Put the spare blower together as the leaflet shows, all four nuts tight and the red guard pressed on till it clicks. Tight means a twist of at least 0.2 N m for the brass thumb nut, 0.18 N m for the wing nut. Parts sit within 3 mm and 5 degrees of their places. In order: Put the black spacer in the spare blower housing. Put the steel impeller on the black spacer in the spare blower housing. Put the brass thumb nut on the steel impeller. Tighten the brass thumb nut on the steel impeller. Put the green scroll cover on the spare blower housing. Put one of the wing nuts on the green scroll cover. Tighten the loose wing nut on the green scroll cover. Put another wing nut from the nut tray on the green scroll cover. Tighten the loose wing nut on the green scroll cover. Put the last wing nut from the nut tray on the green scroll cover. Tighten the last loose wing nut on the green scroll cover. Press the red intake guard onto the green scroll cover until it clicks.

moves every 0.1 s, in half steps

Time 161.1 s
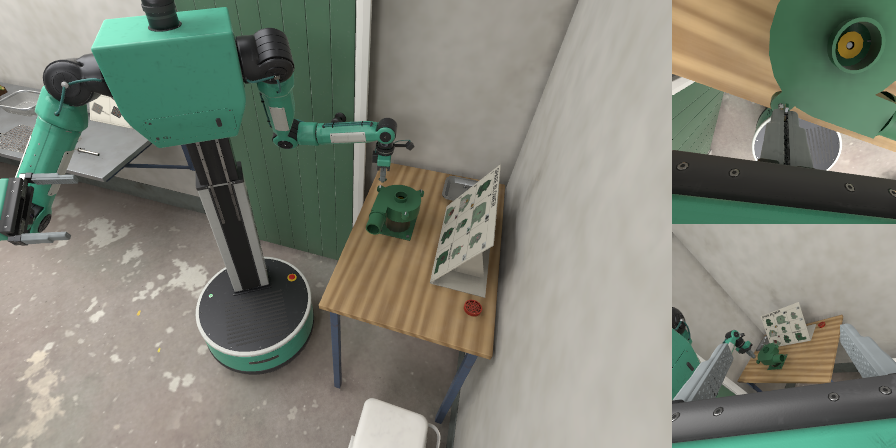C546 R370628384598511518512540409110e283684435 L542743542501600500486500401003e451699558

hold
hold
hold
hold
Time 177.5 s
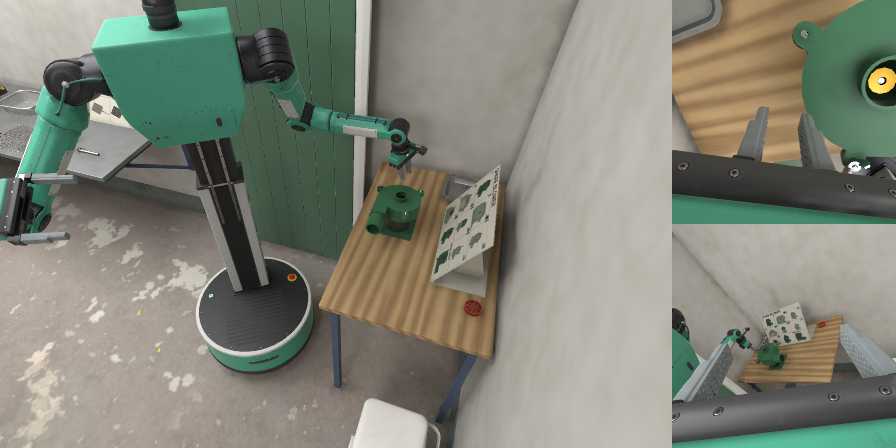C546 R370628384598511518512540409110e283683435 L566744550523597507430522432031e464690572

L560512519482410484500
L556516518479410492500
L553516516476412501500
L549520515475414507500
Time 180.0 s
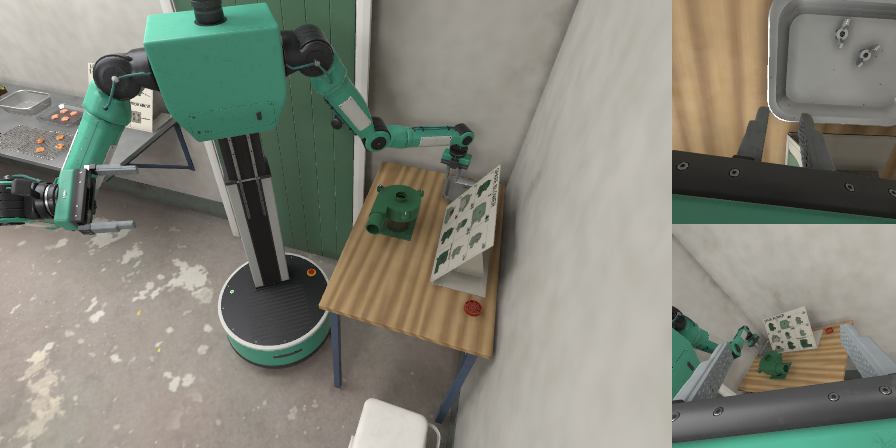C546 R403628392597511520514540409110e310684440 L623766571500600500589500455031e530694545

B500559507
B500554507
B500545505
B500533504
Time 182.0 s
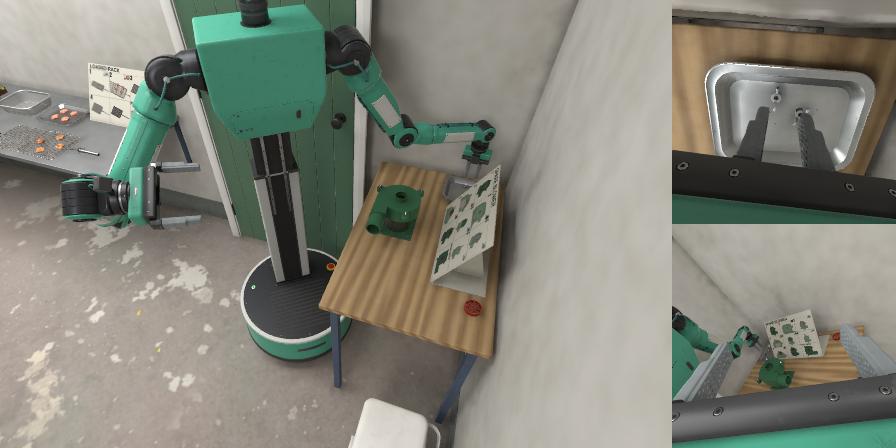C546 R429633398597511522516540410110e339688446 L645771583500600500590500457031e557698555

R498526502e500530498 L498526500e500530498
R497510504
hold
hold
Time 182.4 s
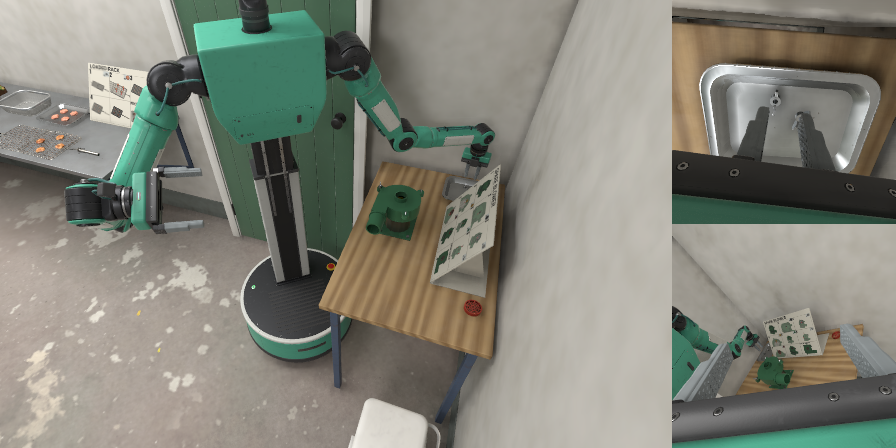C546 R429636398597511522516540410110e339691446 L645773582500600500590500457031e556702555

hold
hold
L492520501500498500482
L486540502
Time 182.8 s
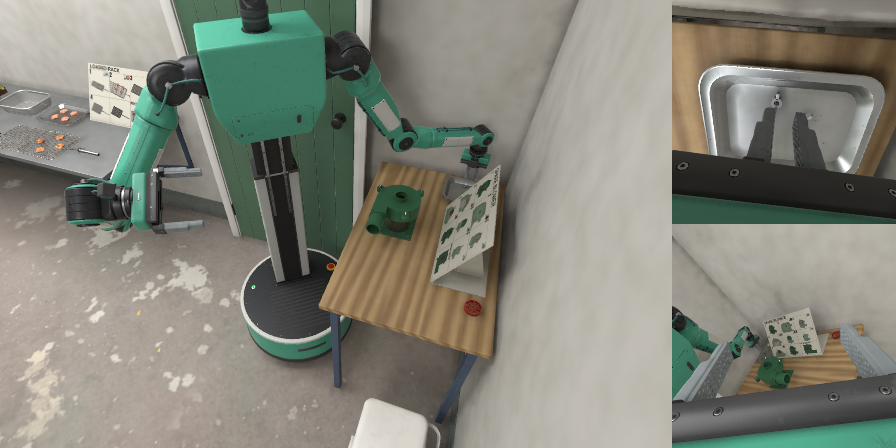C546 R429636398597511522516540410110e339691446 L644777582500600500591500458012e556702555

L484546502500498500500
L490538502500498500500
L494532501
L496524501
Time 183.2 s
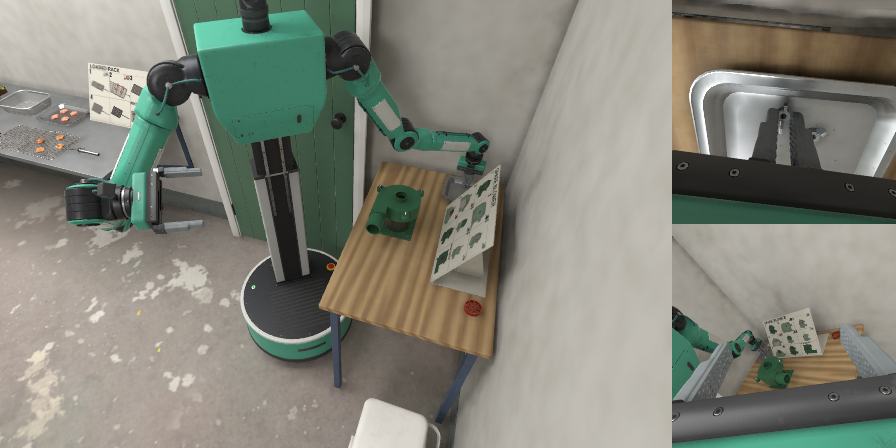C546 R429636399597511522516540410110e339691446 L642785583500600500591500458013e557701555

hold
L498502502
hold
hold
hold
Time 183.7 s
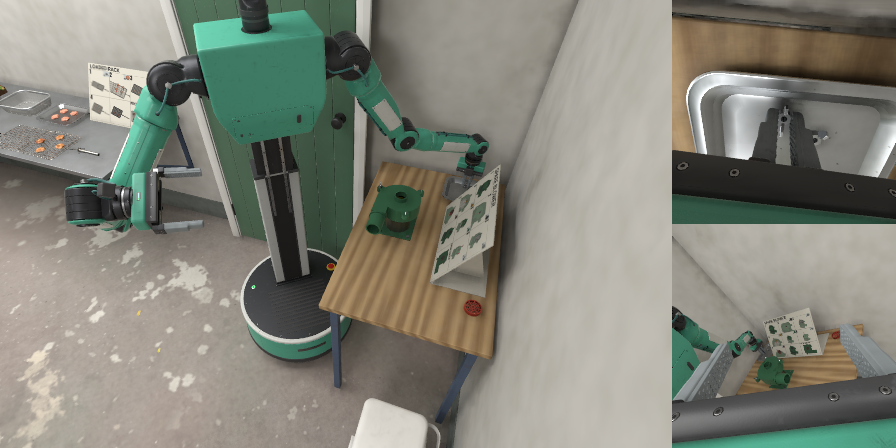C546 R428636398597511522516540410110e339691446 L642786583500600500591500458013e558701555

Le495498521
Le491492545
Le492486553
Le496480554
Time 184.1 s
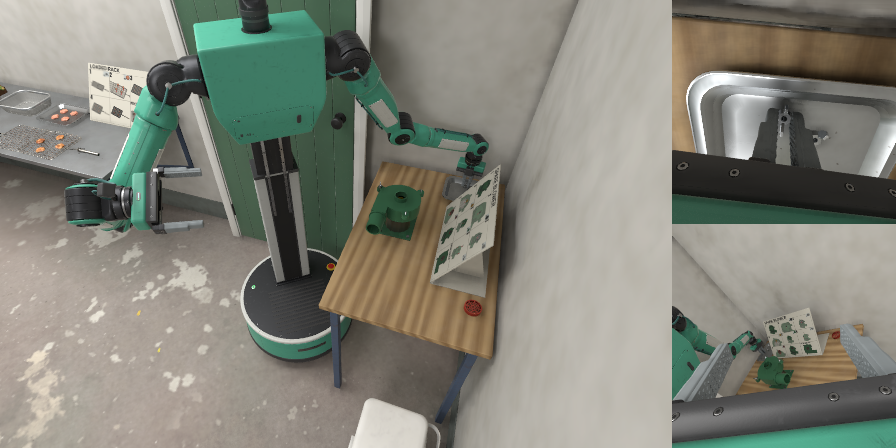C546 R428636399597511522516540410110e339691446 L642786582500600501591500458013e556699562

Le500478553
Le504474551
Le507470550
Le511466546
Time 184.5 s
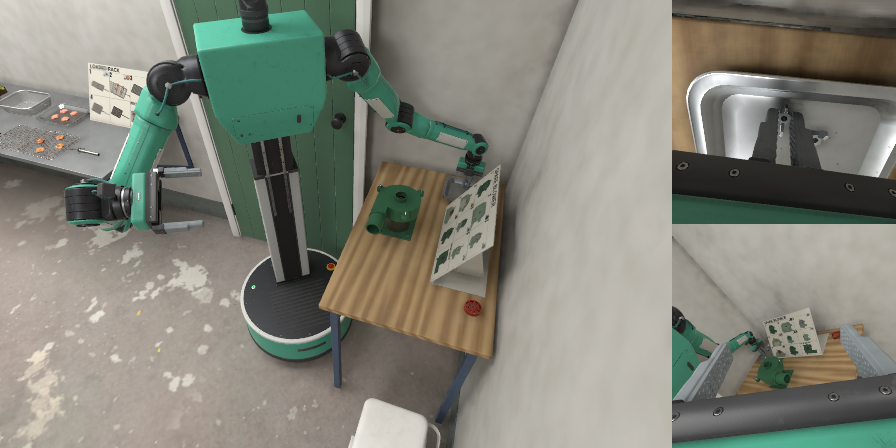C546 R428636398597511522516540410110e339691446 L642786582500600501591500458013e557694573

Le514464543
L499498504498498500500e516462539
Le521460536
L498500502498500500488e520464525
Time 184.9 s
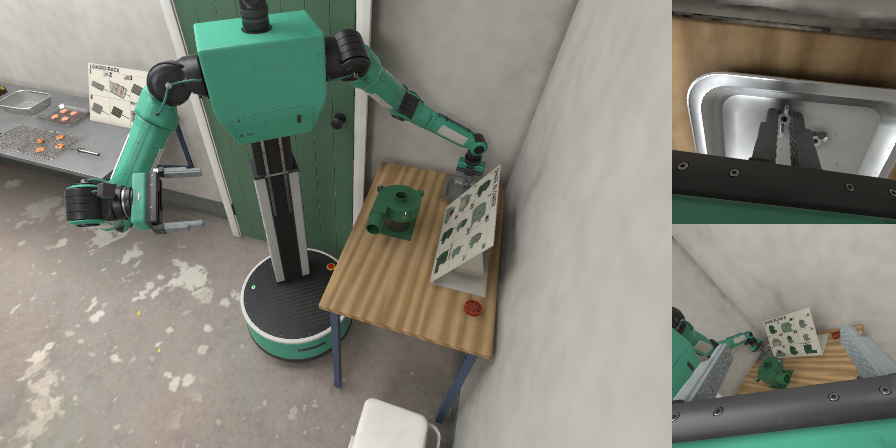C546 R429636398597511522516540410110e339692446 L642786583500600500591500459013e560686582

Le514478514
hold
hold
hold
hold
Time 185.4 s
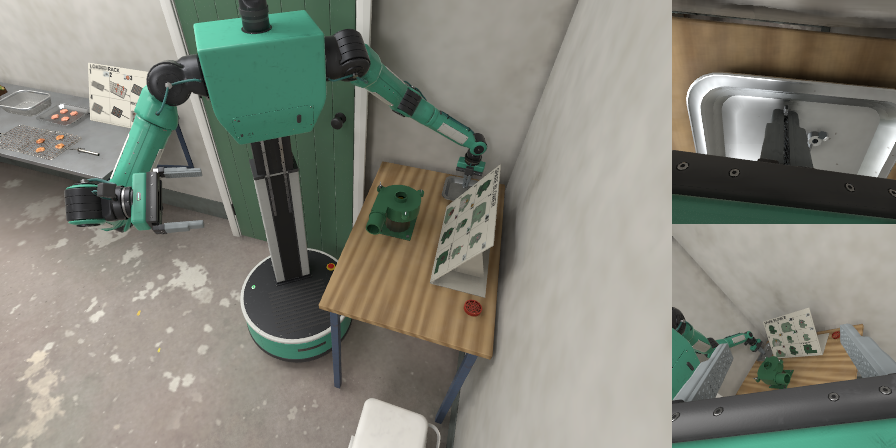C546 R429636398597511522516540410110e339691446 L642786583500600500591500459003e562683584

L500492502
L498474502
L494456499
L481444489503496496500
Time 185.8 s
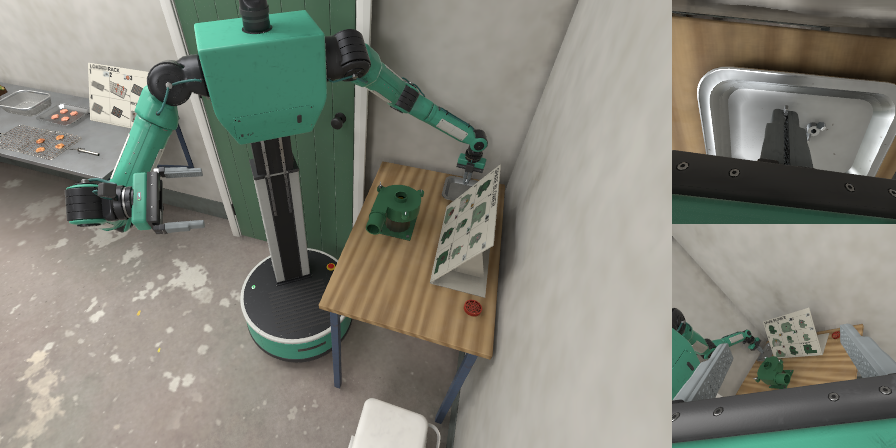C546 R429636398597511522516540410110e339691446 L641780582500600500591500459003e560681588

L469438477503490490500
L453436464506486477500
L446438457505484464500
L444442455507484457500
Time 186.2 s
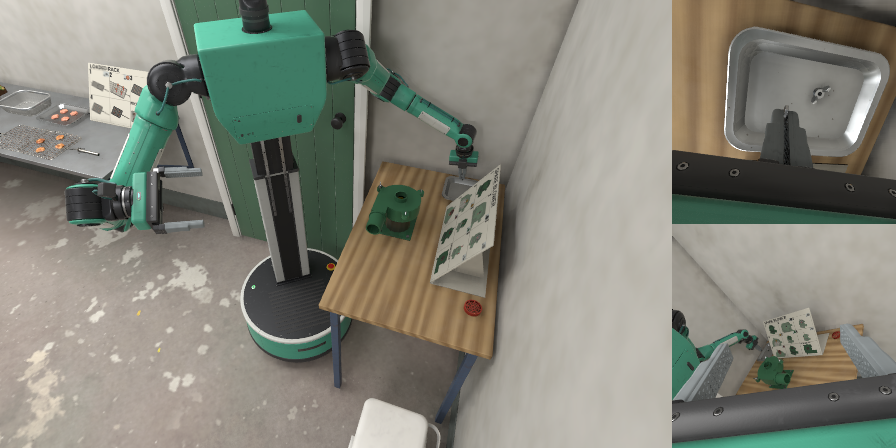C546 R429636399597511522516540410110e339691446 L633769575516599505593487467003e544677603

L450446456507484453500
L447448451505484452500
L502492502498500498500 B500500500
hold
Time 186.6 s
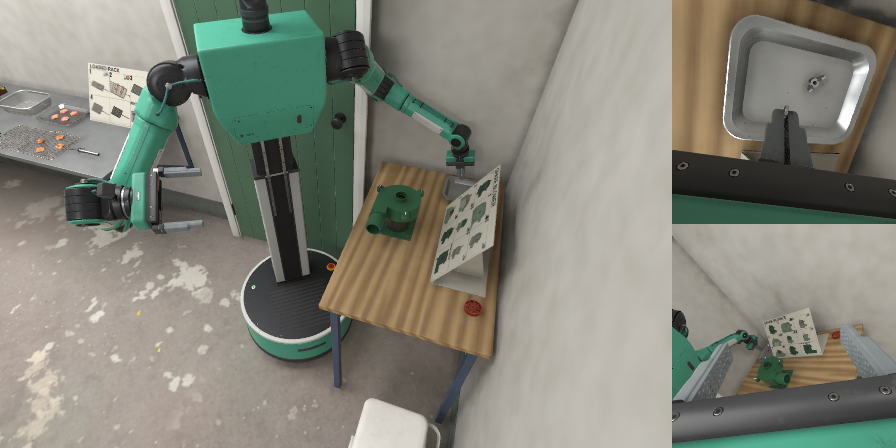C546 R428636399597511522516540410110e339691446 L631765571525597507593478469003e538678605

L498496500
hold
hold
L498498500
L494494489500500502500e499508494
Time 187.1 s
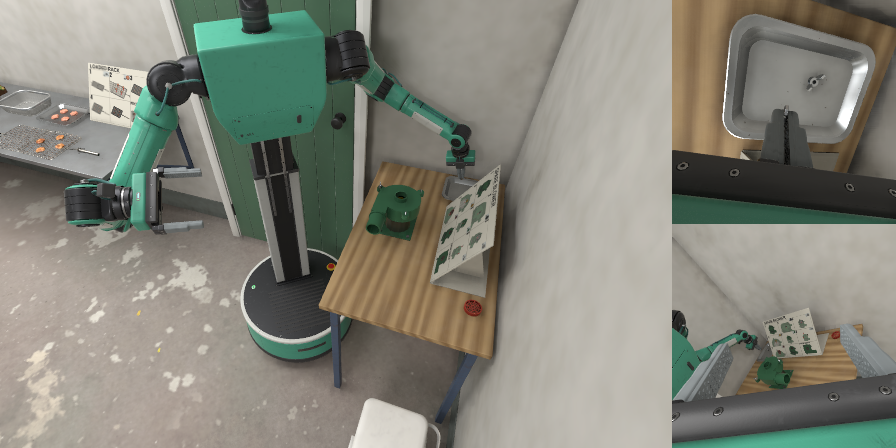C546 R428636398597511522516540410110e339691446 L631765571525597507593478469003e538678605

L486488470497500506500e492524483
L480476446497498510500e484542469
L472464429496496514500e480556457
L465452422496494516500e476564444
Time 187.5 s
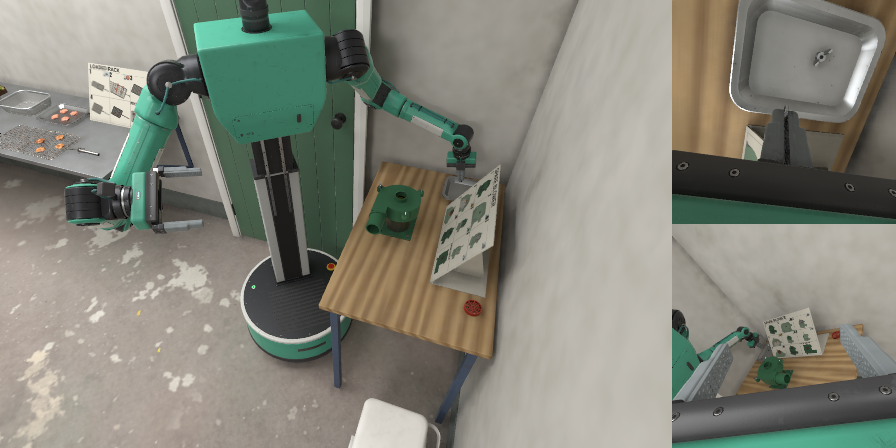C546 R428636399597511522516540410110e339691446 L627760561519598505594484471003e535686599

L459444423495494517500e475568436
L453442434495494518500e476564430
L451442446495494518500e478558430
L456448457495494518500e484548435
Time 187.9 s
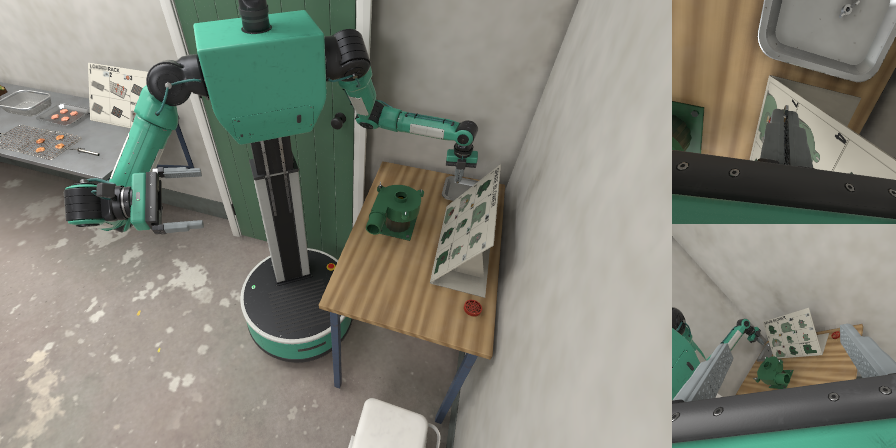C546 R428636398597511522516540410110e339691446 L617748547507600502597494476003e529699585

L464462470496494514500e490534448
L478476485499496508500e495520469
Le498508486
L498498502
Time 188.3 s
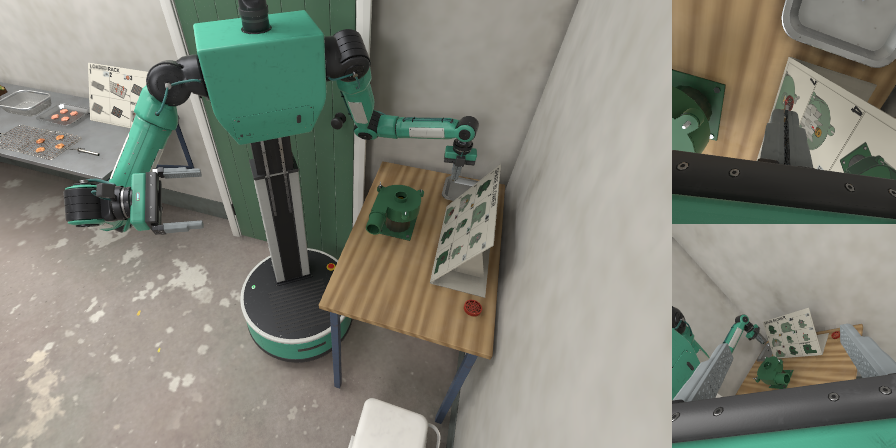C546 R428636398597511522516540410110e339691446 L612742542500600501598500479003e527704578

hold
hold
L498498500 B500499500
B501492501
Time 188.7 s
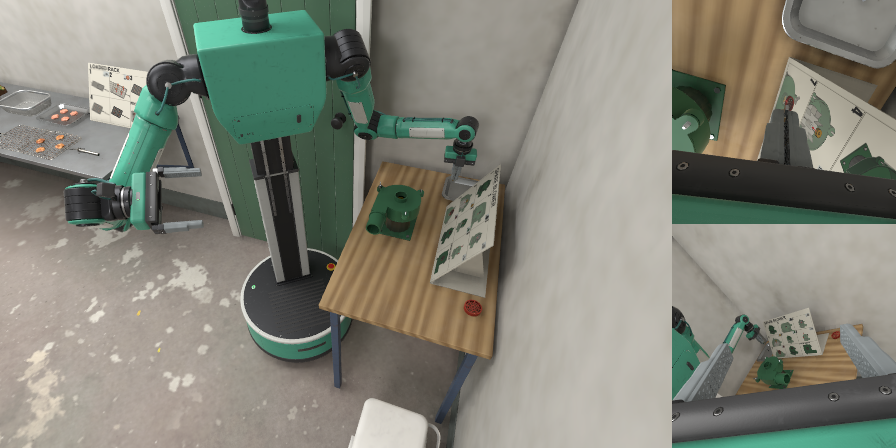C546 R428636398597511522516540410110e339691446 L612743542500600501598500479003e527704578

B504479504
B508464507
B511453509
B511448509
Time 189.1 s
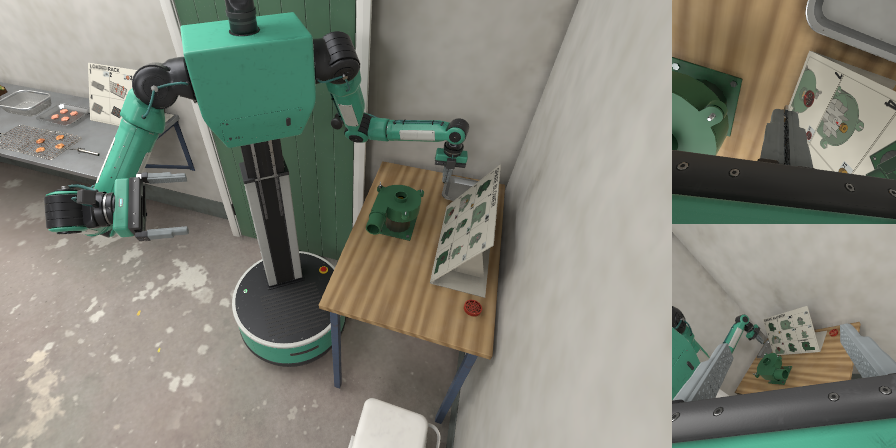C546 R419635392596511524518539410110e328691437 L600743538500600500598500480003e514704572

L496496499 B511449509
B510455508
B507469506
B503485503
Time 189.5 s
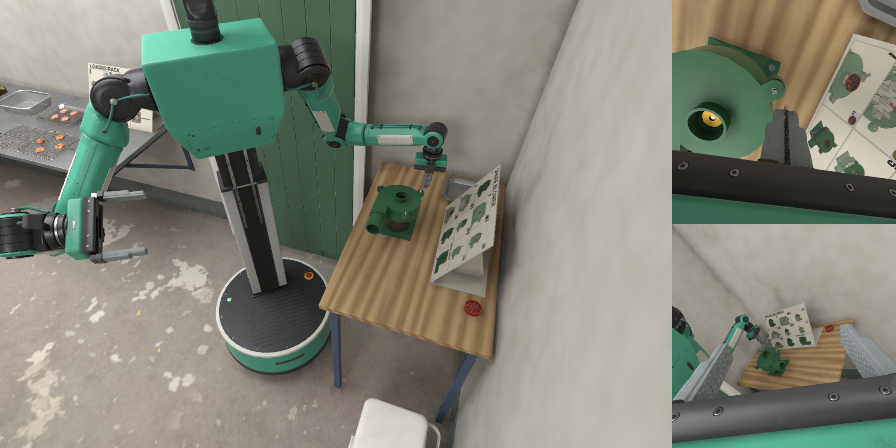C546 R403636380596510526520540410110e314691425 L582742532501600501598500483003e497704564

hold
hold
hold
hold
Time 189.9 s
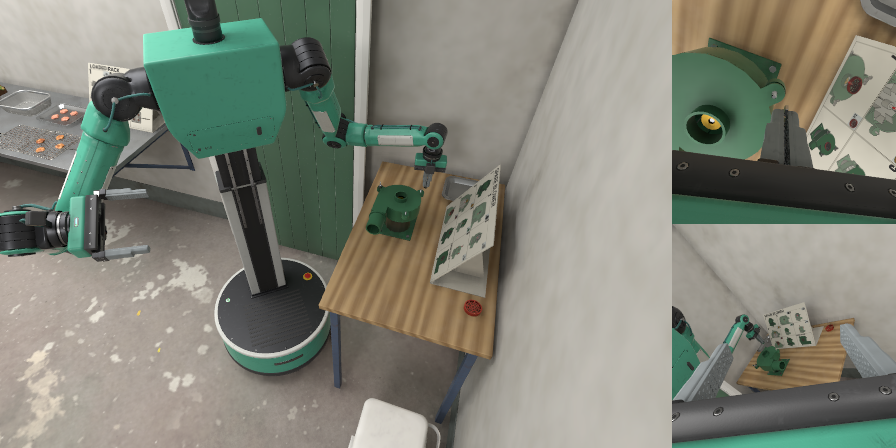C546 R406635382596511526520539410110e313691424 L583743533500600500599500483003e496704564

hold
hold
hold
hold
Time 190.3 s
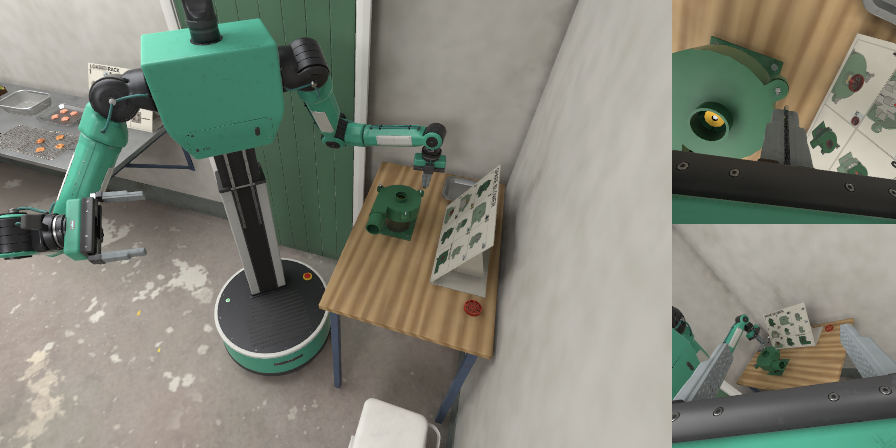C546 R404636380596511526520540410110e313691424 L582742532500600501599500483003e496704564

hold
hold
L491500515
L486502528
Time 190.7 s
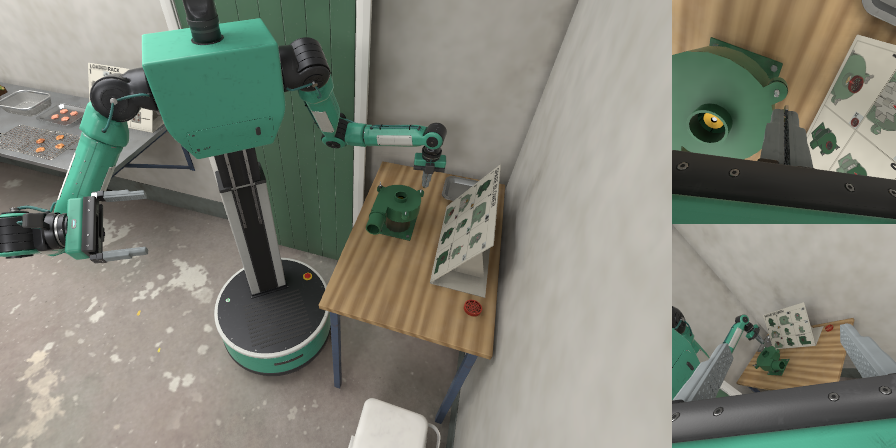C546 R405636381596511526520540410110e313691424 L582743533500600501599500483003e495704565

L487500524498500500500
hold
hold
hold
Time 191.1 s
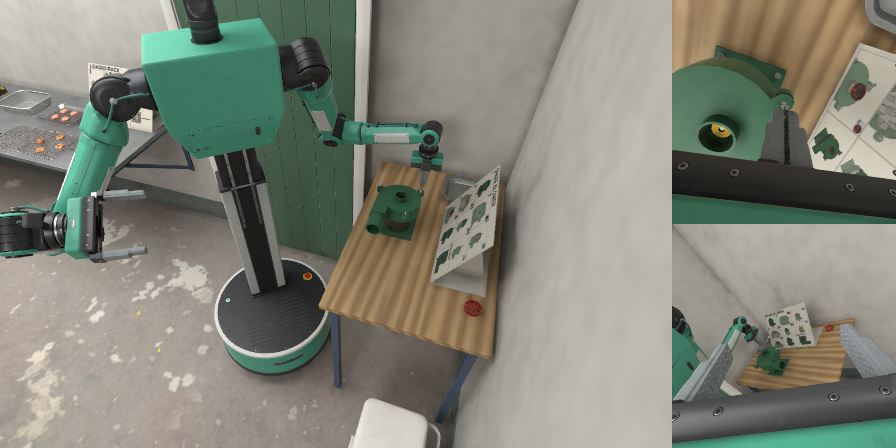C546 R404636381596511526520540410110e313691424 L580743536500600500599500483003e493703566

hold
hold
L500502502
L500506502
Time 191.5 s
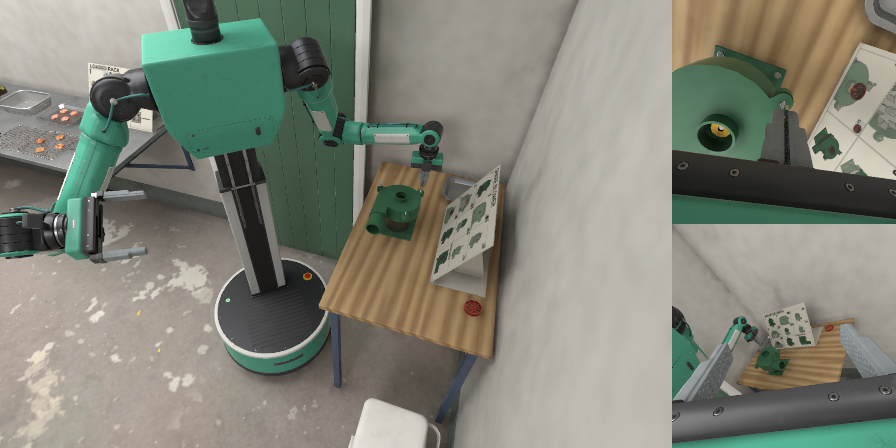C546 R405636381596511526520540410110e313691424 L581743536500600500598500483003e493703566

L498508500
L498508500
L498508500
L500510502
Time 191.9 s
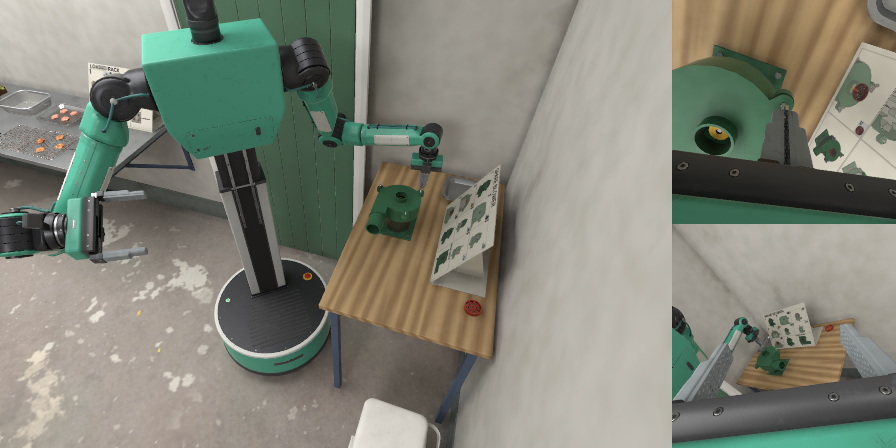C546 R405636381596511526520540410110e313691424 L580745535500600500598500483003e493704565

L500510502
L500510502
L498508502
L498508502
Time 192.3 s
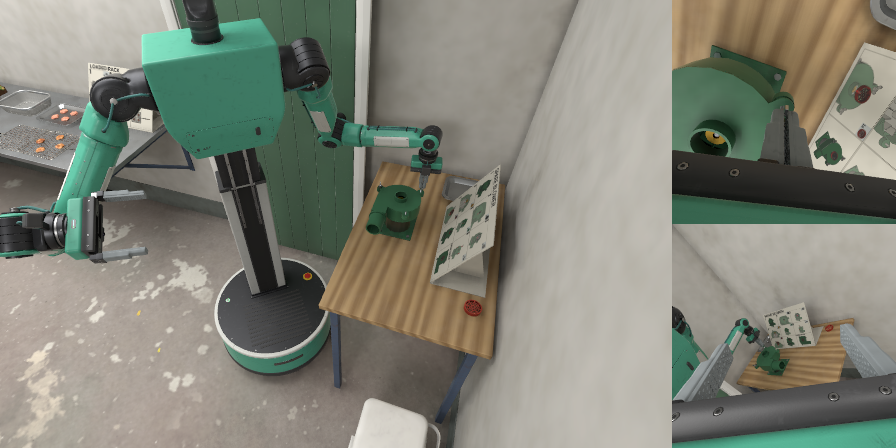C546 R405636381596511526520540410110e313691424 L580747535500600500598500483003e492704565

L500510502
L500510502
L500510502
L500510500
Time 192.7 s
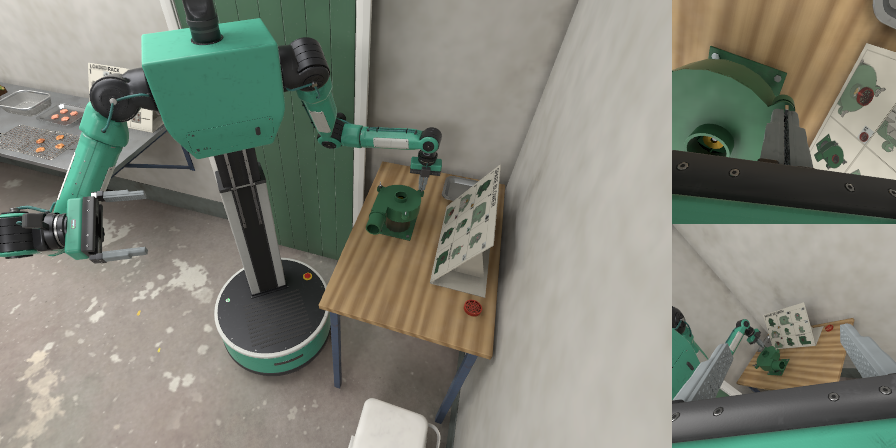C546 R405636381596511526520540410110e313691424 L580750536500600500599500483003e492704564

L498508500
L500498502
hold
hold
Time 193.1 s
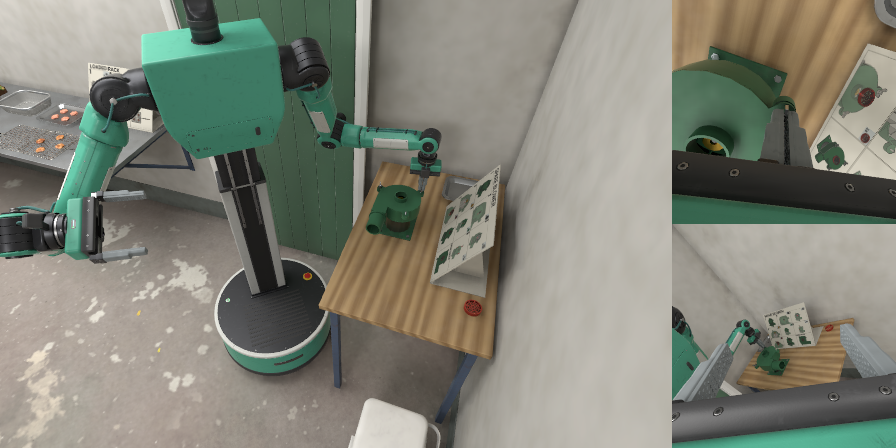C546 R405636381596511526520540410110e313691424 L580750536500600500599500483003e492704564

L500498500
hold
hold
L500498500500544500500
L502498500500588500500
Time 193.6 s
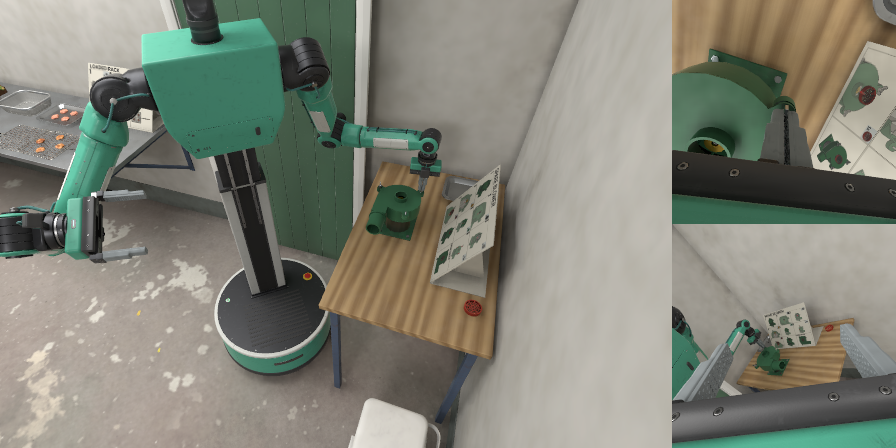C546 R405636381596511526520540410110e313691424 L580750536500600500596500472003e493703567

L502498500500606498500
L502498502498598498500
L502498502500564500500
hold
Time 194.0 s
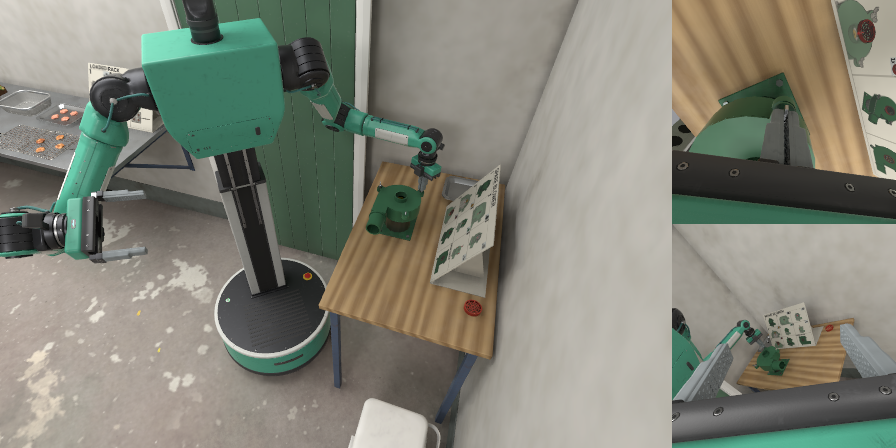C546 R404636381596511526520540410110e313691424 L580750535500600500558500419003e498694578

hold
hold
L502498500498500500528
hold
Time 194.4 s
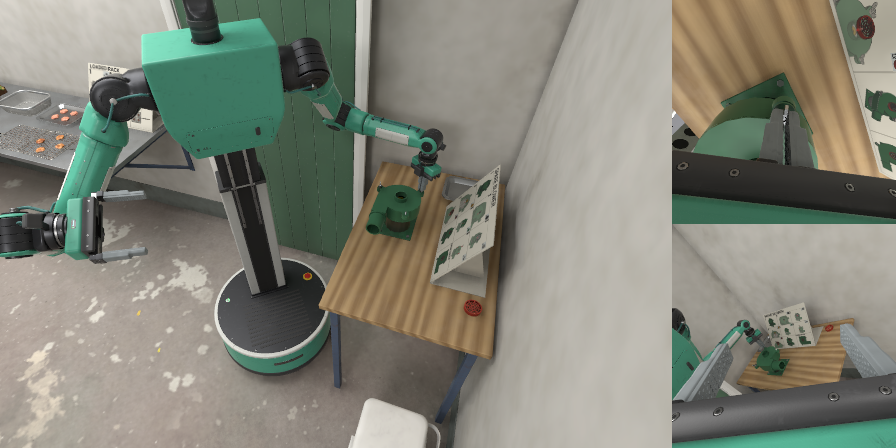C546 R405636381596511526520540410110e313691424 L581750535499600500557500418014e498694578

hold
hold
hold
hold
L502500502500498498500
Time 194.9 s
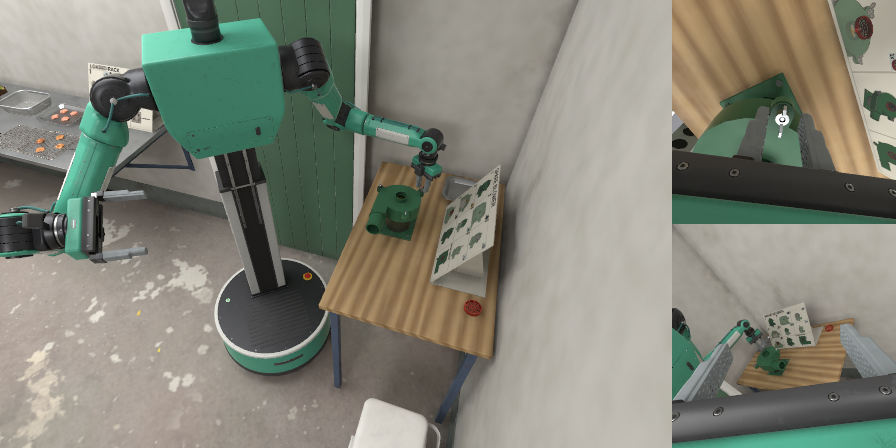C546 R405636381596511526520540410110e313691424 L581750535500600500557500418031e498694578

L515500507500494498500
L531502508500490500500
L537502499500486500500
L533502486500486500500
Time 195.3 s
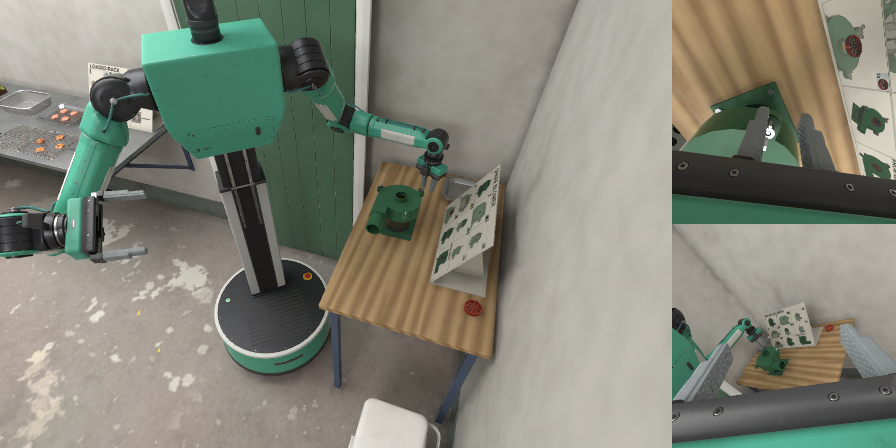C546 R405636381596511526520540410110e313691424 L587751535500600500564500423032e502695576

L521500478500486500500
L508498471500486500500
L488498465500486500500e499512484
L474498466500486500500e486512489
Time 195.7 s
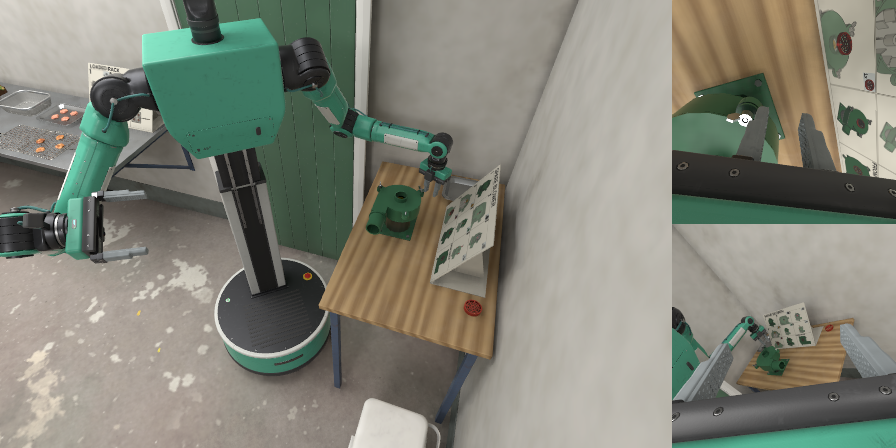C546 R405636381596511526520540410110e313691424 L588751529500600500571500430031e505697571

L466498477500486500500
L463498491498486500500
L468498510498486500500
L473498525500486500500
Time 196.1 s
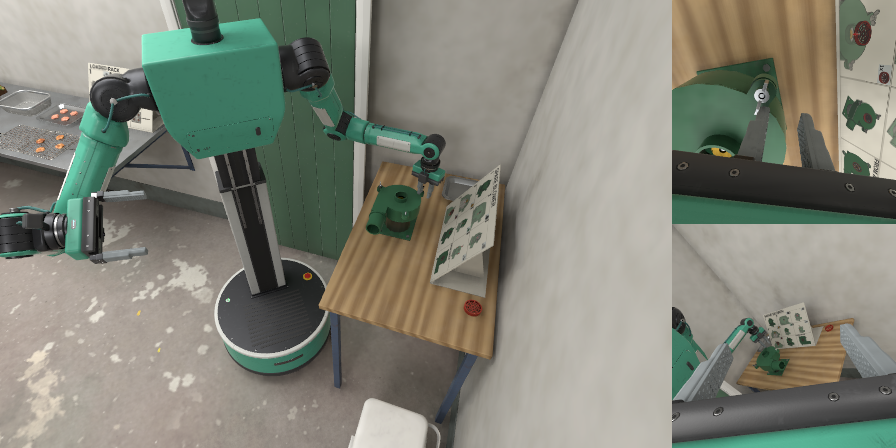C546 R405636381596511526520540410110e313691424 L582751527500600500577500437030e498699571

L485498536500486500500
L498500540500484500500
L514500541500484502500
L527500540502486502500
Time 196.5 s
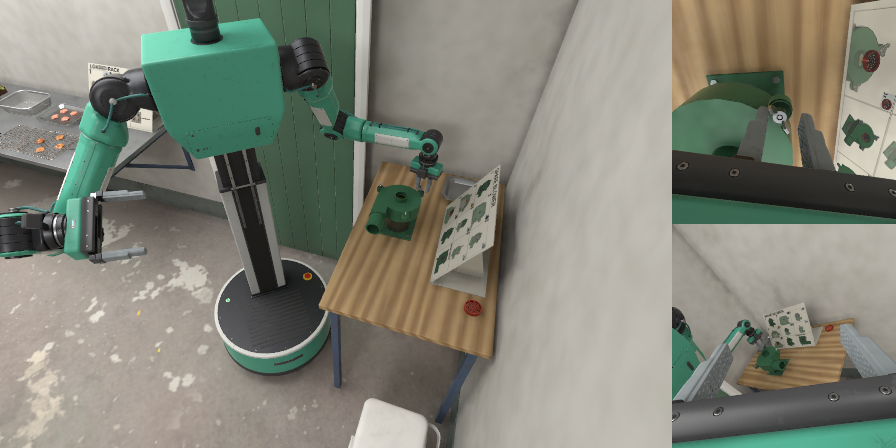C546 R404636381596511526520540410110e313691424 L582751536500600499585500447031e495699572

L537500528502486500500
L537500507500486498500
L532498490500486498500
L523498478500486500500
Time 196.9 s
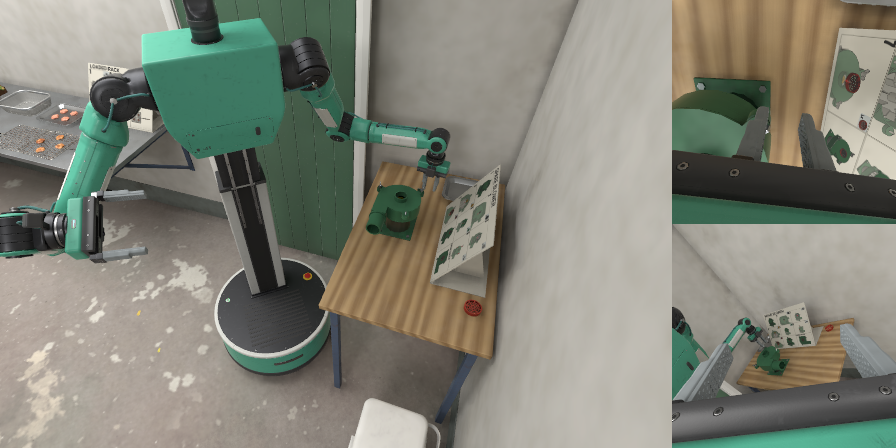C546 R405636381596511526520540410110e313691424 L589751536500600500590500456031e500700569

L508498467500488500500
L493498462500488500500
L480498466500486500500
L472498474500486500500
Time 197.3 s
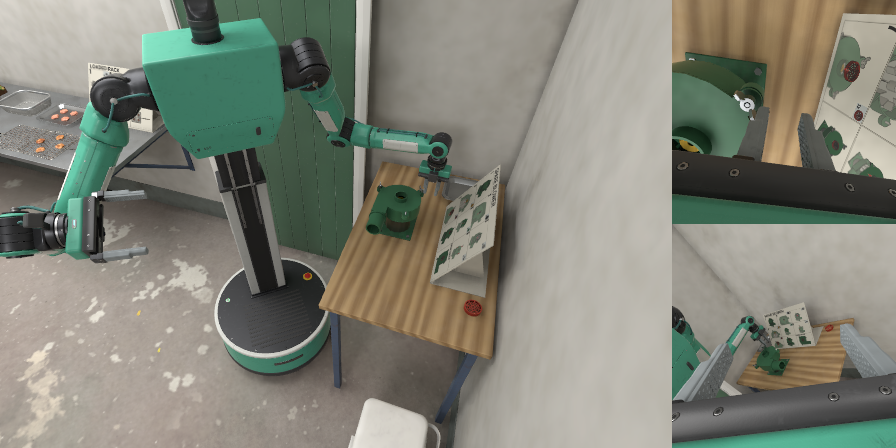C546 R405636381596511526520540410110e313691424 L587751529500600500594500465030e501703564

L465498491500486500500
L464498507500486500500
L471498523500484500500
L481500535500486500500e477498512
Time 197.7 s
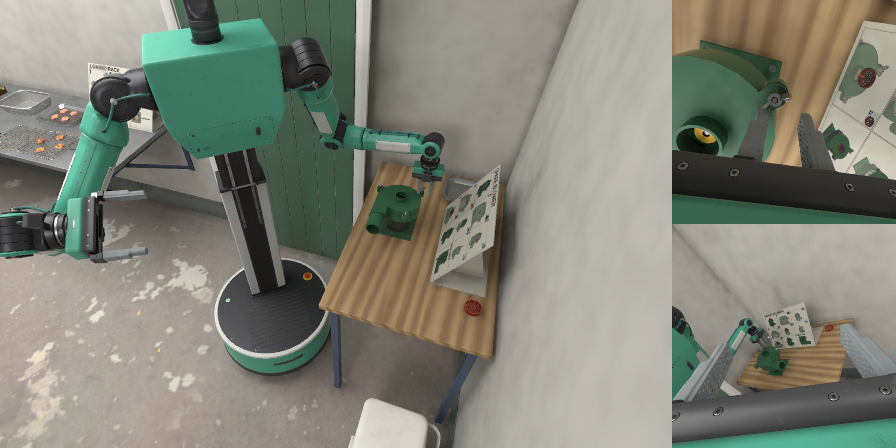C546 R405636381596511526520540410110e313691424 L581751531500600500597500475030e495705563

L496500544500486500500e489494516
L509500549500486500500
L520500543500486500500
L527500528500486500500
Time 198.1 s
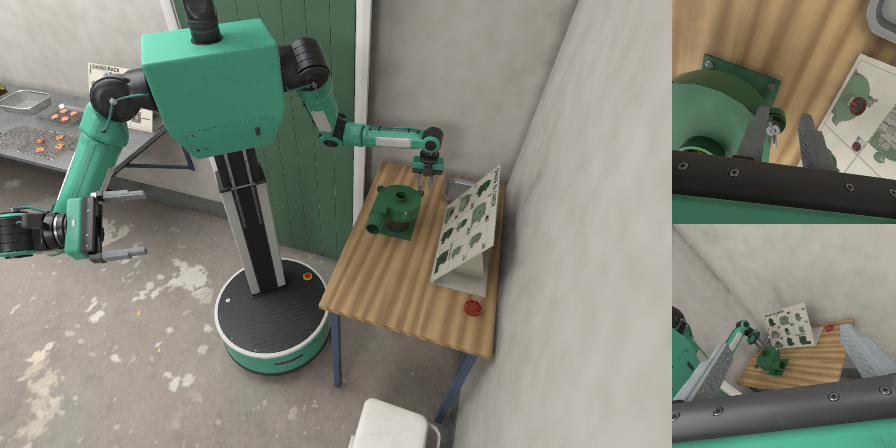C546 R404636381596511526520540410110e313691424 L584751540500600500599500485031e494704566

L533498506500486500500
L534498492500486500500
L527498477500486500500
L515498464500486500500
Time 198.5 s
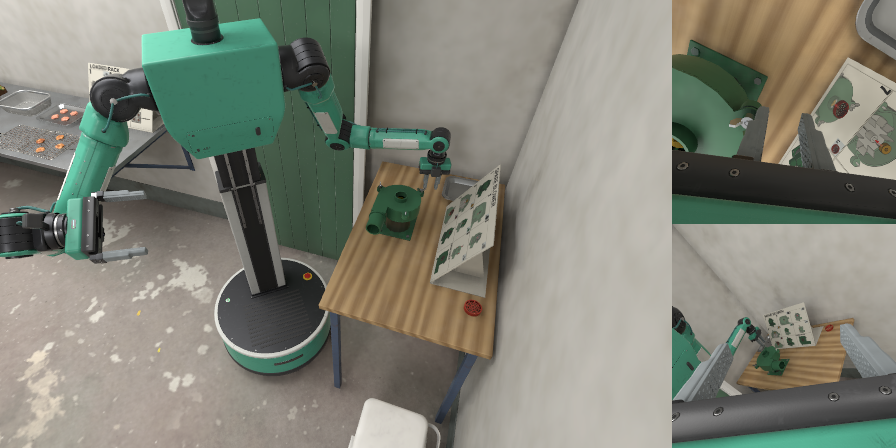C546 R405636381596511526520540410110e313691424 L590751537499600500600501496031e499705562

L500498459500486500500
L487498463500486498500
L474498477500486498500
L465498489500486500500
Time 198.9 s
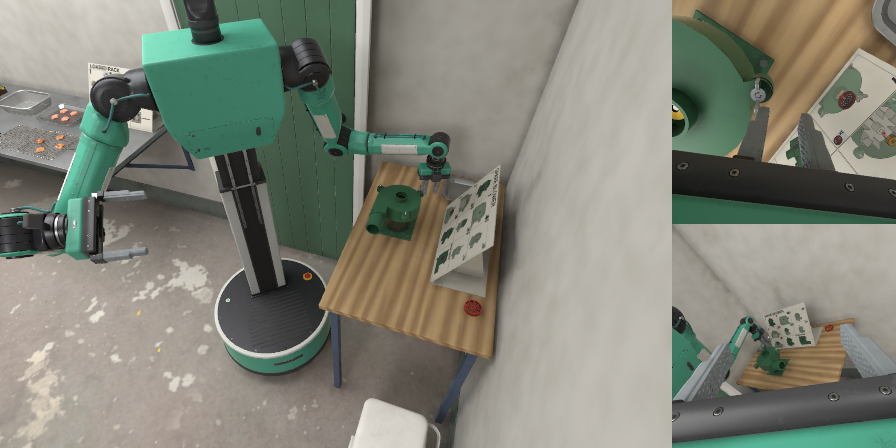C546 R405636381596511526520540410110e313691424 L588751531500600500600500505030e498707556

L466498506500486500500
L470500521500486500500
L477500536500486502500
L485500546500486502500e482494517
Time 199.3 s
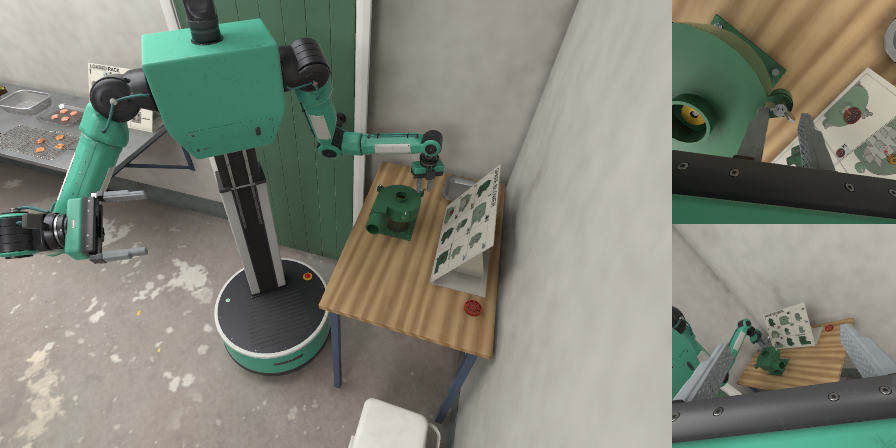C546 R405636381596511526520540410110e313691424 L582751535500600500599500517030e492709556

L499500549500486500500
L510500541500486500500
L524498525500486500500
L533498510500486500500
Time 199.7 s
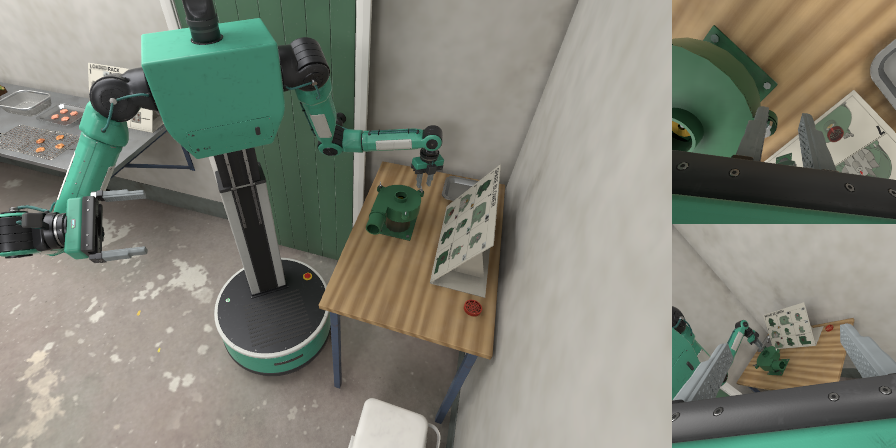C546 R404636381596511526520540410110e313691424 L584751542500600500596500527031e492708558

L536498495500486500500
L530498479500486500500
L521498467500486500500
L510498459500486498500
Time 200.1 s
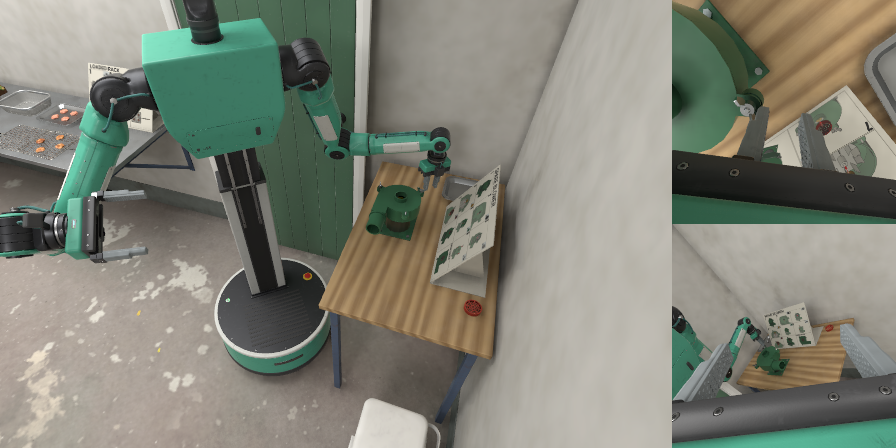C546 R405636381596511526520540410110e313691424 L590751537499600500593501537031e498709553

L493498462500486498500
L477498473500486500500
L468498488500486500500
L463498501498486500500
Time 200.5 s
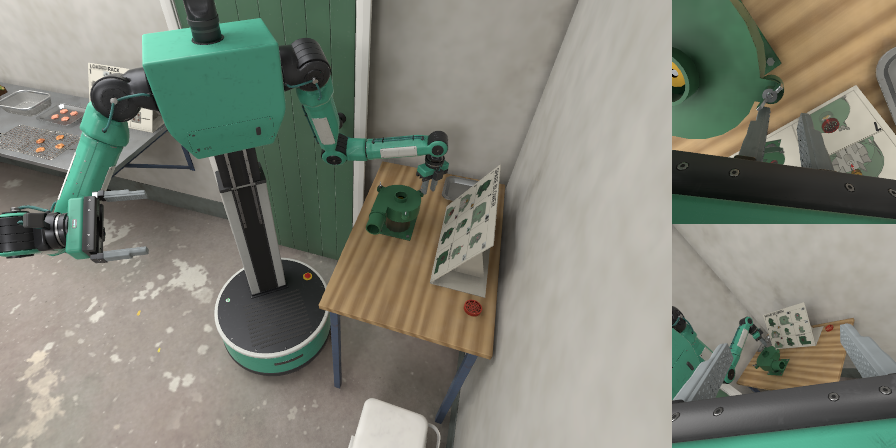C546 R405636381596511526520540410110e313691424 L587751533500600501589500545029e495711548

L462498519498486500500e464504505
L461500533500486502500e467500514
L473500544500486502500
L483498546502486502500
